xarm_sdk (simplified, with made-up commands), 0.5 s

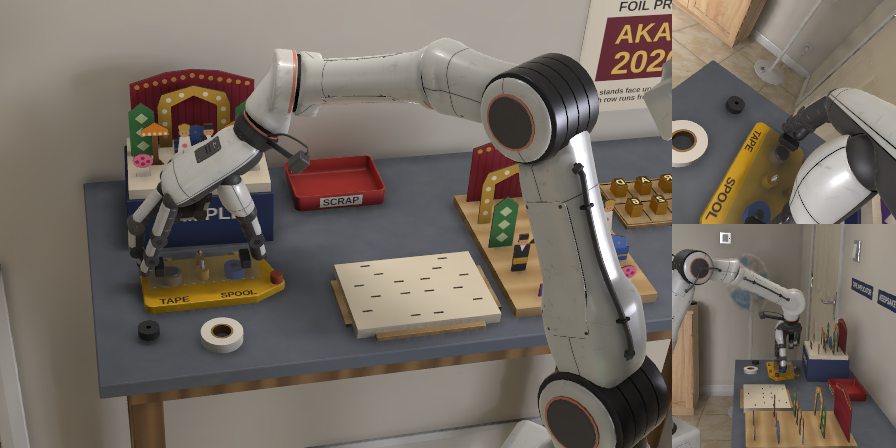R 667 -31 55, 0 0 -100, 71 70 0, 136, tips 21 -15 175, 34 148 177, 9 149 178, -14 57 94, -30 55 84. Camera -136 987 1025, 41 -71 -58, -85 -52 4
arm.set_servo_cartesian([666.9, -31.1, 54.8, 179.9, 0.0, 134.4])
arm.set_gripper_position(850)
arm.move_thumb(21.1, -15.4, 174.9)
arm.move_index(33.6, 147.9, 177.3)
arm.move_middle(9.4, 149.0, 178.1)
arm.move_ring(-14.3, 56.7, 94.1)
arm.move_little(-30.2, 55.2, 84.3)

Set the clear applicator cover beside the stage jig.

arm.set_servo_cartesian([666.8, -31.7, 52.2, 179.9, 0.1, 134.4])
arm.move_thumb(21.1, -9.9, 175.9)
arm.move_index(33.6, 145.9, 177.6)
arm.move_middle(9.3, 147.1, 178.0)
arm.move_ring(-14.4, 56.7, 94.0)
arm.move_little(-29.8, 55.1, 84.4)
